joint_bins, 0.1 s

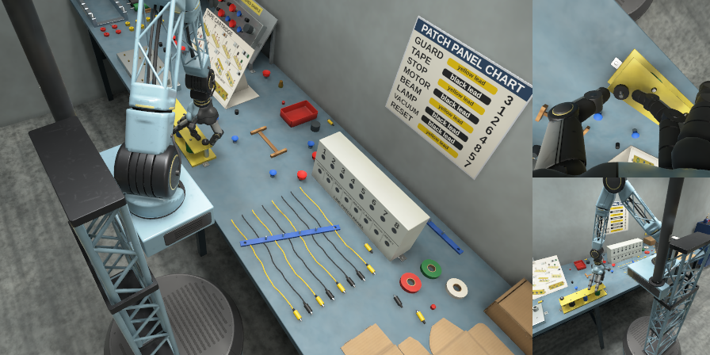R joints -48 36 -3 131 5 13 -82, 392 342 114, 0 -1 -100, -56 83 -1, 37, tips 0 -32 176, 30 124 157, 0 29 177, -30 125 157. Torso joints 673. Base. Camera -128 -698 1228, 41 51 -76, 82 -57 6

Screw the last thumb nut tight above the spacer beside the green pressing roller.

133 129 134 128 108 128 102 63 128 128 128 128 128 128 128 128 128 128 128 128 128 128 128 128
